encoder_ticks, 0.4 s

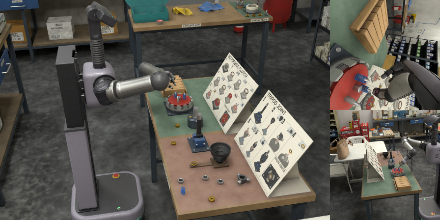R joints 109 24 79 130 -136 -83 43, 443 52 128, 60 -39 -70, 57 82 3, 16, tips 13 19 105, 13 60 106, 6 37 62, -8 33 55. Torso joints 665. Base. Camera 97 -1825 1123, 13 85 -52, 99 -17 -2
3286,2324,2946,3525,496,1101,2538,16,13,19,105,13,60,106,6,37,62,-8,33,55,665,0,0,2048

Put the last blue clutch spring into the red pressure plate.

3332,2372,2980,3550,558,1097,2506,18,13,19,105,13,60,106,6,37,62,-8,34,55,665,0,0,2048
